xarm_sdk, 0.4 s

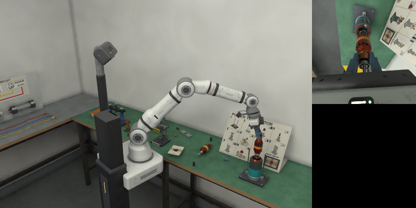R 552 -500 1096, 12 -27 -96, 90 43 0, 27. Base. Camera -795 -1213 1899, 59 71 -38, 77 -64 -3
arm.set_servo_cartesian([552.3, -499.8, 1096.4, -179.9, 17.2, 115.2])
arm.set_gripper_position(208)
base.move(0.0, 0.0, 0.0)

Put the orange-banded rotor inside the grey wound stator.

arm.set_servo_cartesian([551.7, -498.6, 1054.8, -179.8, 17.2, 115.2])
arm.set_gripper_position(0)
base.move(-0.1, 0.0, 0.0)
